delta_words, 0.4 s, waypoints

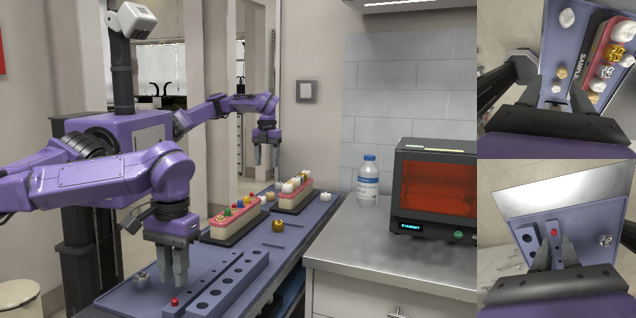R -124 365 672, 0 100 1, -89 0 45, 24. L 98 306 1368, 0 100 0, 89 0 -45, 55. Base. Camera 445, 0 21 98, 100 1 0

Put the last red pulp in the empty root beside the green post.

R right 1 down 40 near 9 tipnear 1 L right 0
